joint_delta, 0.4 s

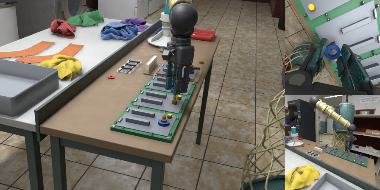R joints 95 31 57 111 -96 -61 65, 638 -63 81, 0 0 -100, 25 -97 0, 33. Torso joints 781. Camera 1073 864 515, -29 -86 -42, -95 30 5

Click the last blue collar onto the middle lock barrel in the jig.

R489494489489488514501467
